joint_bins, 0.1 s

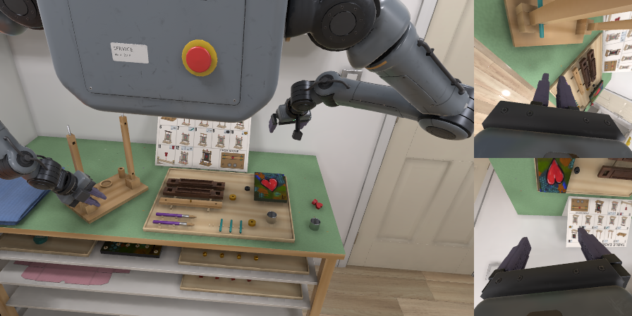R joints 18 58 -47 120 -29 -51 77, 480 -231 1134, 64 11 -76, -28 96 -9, 94. L joints 22 71 -108 99 30 -9 -43, 243 355 926, 53 -31 -79, 59 -54 60, 19. Torso joints 785. Base. Camera -504 -145 1593, 85 7 -52, 11 -99 5

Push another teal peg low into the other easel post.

128 128 128 128 128 128 128 255 132 123 130 137 116 110 120 51 128 128 128 128
